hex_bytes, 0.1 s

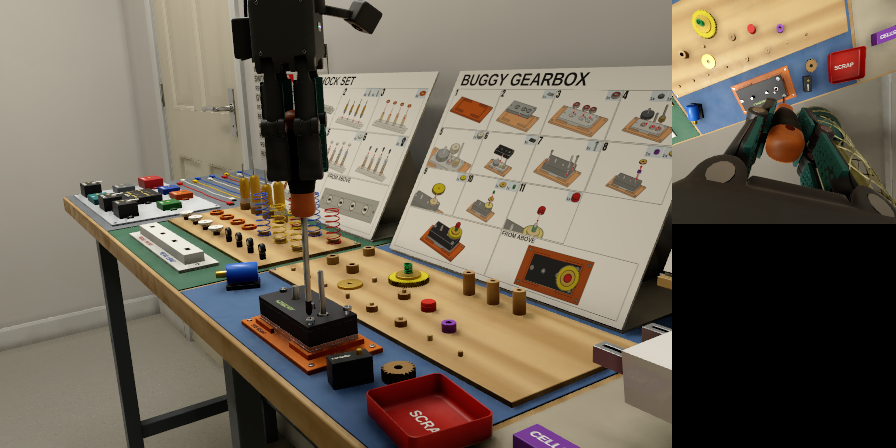R -42 89 641, 0 100 0, -10 0 -99, 30. Camera 291, -1 24 97, 100 6 0

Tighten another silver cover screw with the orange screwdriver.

80080080080980E586D02
